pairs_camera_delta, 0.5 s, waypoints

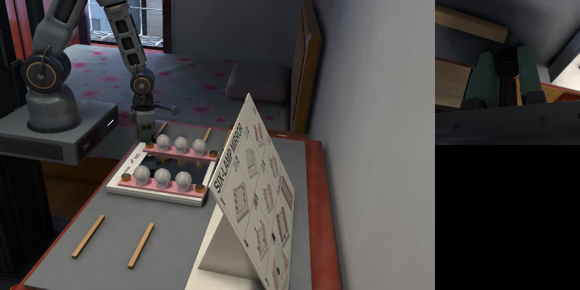R -237 -26 1233, -7 88 47, 34 47 -82, 23. Base. Camera 599, 6 -88 -47

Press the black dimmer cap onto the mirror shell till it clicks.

position x=+0 y=-10 z=-75 rotation rx=+0.0 ry=+0.0 rz=-0.1 grip=-9 | base forward=+0 left=+0 turn_left=+0.0
